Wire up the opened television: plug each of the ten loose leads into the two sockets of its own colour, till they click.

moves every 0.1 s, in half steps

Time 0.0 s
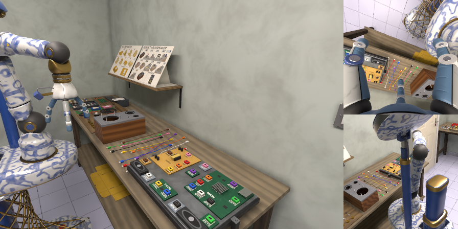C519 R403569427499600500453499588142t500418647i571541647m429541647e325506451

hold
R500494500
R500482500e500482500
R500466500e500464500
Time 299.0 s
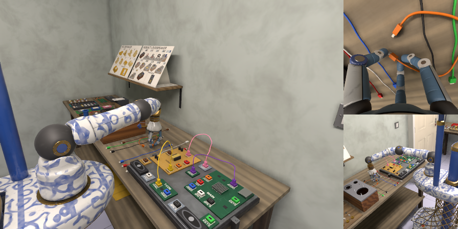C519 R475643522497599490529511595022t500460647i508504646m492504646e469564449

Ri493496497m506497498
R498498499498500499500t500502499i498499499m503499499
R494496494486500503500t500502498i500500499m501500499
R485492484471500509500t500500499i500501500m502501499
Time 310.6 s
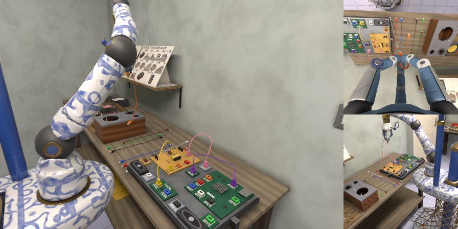C519 R450524479504600505484496599001t500492647i507504646m493505647e463504408

Rt500501499
hold
Rt500501499
hold
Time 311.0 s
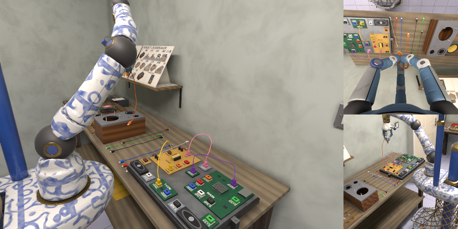C519 R450524479504600505484496599001t500491647i507504646m492505647e463504408

Rt500503499
Rt500504498
Rt500505498
Rt500506498
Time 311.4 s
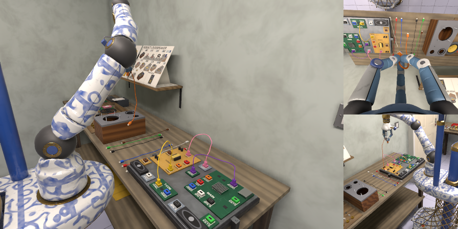C519 R450524479504600505484496599001t500491647i507504646m492505647e463504408

Rt500505498
Rt500502499
Rt500501499
Rt500500499
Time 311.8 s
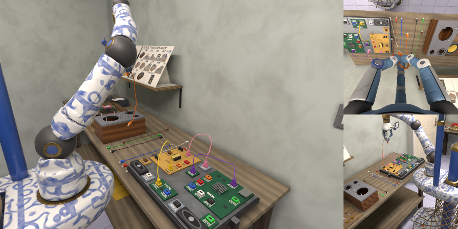C519 R450524479504600505484496599001t500491647i507504646m492505647e463504408

hold
Rt500502499
Rt500503499
Rt500505498
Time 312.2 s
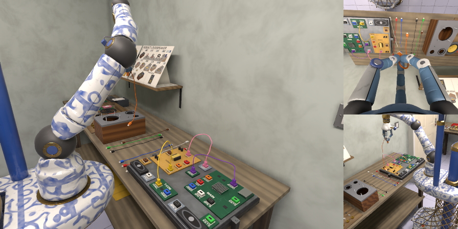C519 R450524479504600505484496599001t500491647i507504646m492505647e463504408

R502500501501502496500t500506498
R504500499504508484500t500504498
R511502500505514468500t500502499
R519504501509518452500t500501499
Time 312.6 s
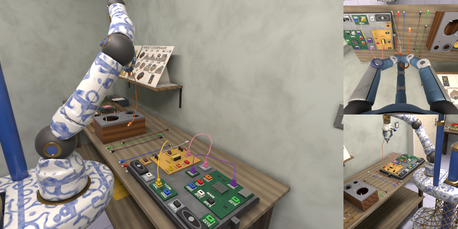C519 R452525479517598506489495599001t500491647i507504646m492505647e460502406

R528506499510522438500
R534506500510520425500e431456467
R540508502507514417500e414454467
R547512500504504414500e425464473
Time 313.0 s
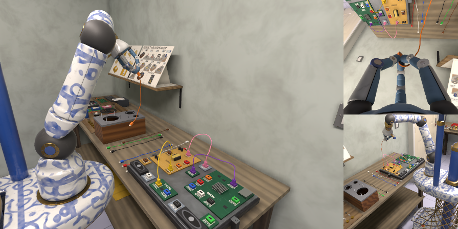C519 R461526479566575507499491600001t500491647i507504646m492505647e446493399

R554514498505492421500
R563514497509478441500t500503499m504497497
R565512496510470461500t500502499m503498498
R561510497515468478500
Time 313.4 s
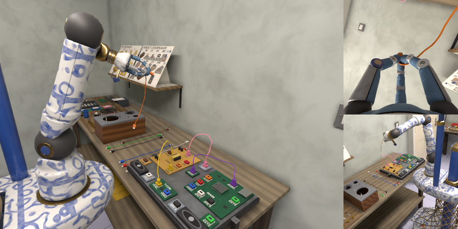C519 R475528479590537522481488598001t500491647i507504646m492505647e445491390

R550506497515470488500t500501500
R537502497513474494500
R524502498508482496500
R511502500503492497500
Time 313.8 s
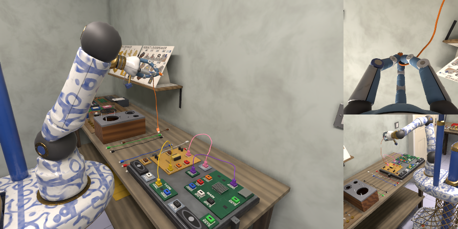C519 R483529479586529541463481591001t500491647i507504646m492505647e459498378

hold
hold
hold
hold
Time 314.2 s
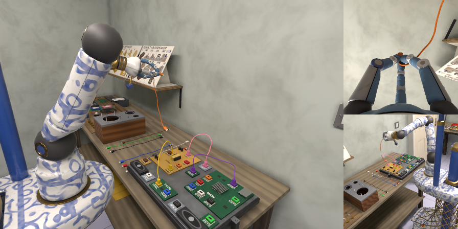C519 R483529479586528543461481590001t500491647i507504646m492505647e459498378

hold
hold
hold
hold
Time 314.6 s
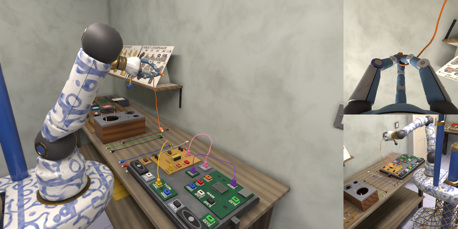C519 R483529480586528543461481590001t500491647i507504646m492505647e459498378

hold
hold
hold
hold
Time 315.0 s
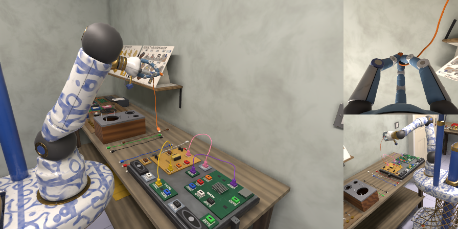C519 R483529480586528543461481590001t500491647i507504646m492505647e459498378

hold
hold
hold
hold
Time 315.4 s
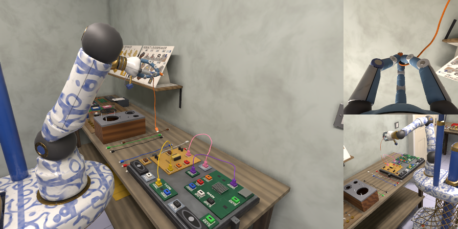C519 R483529480586528543461481590001t500491647i507504646m492505647e459498378

hold
hold
hold
hold
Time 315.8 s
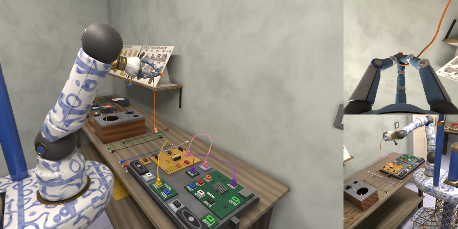C519 R483529480586528543461481590001t500491647i507504646m492505647e459498378

hold
hold
hold
hold
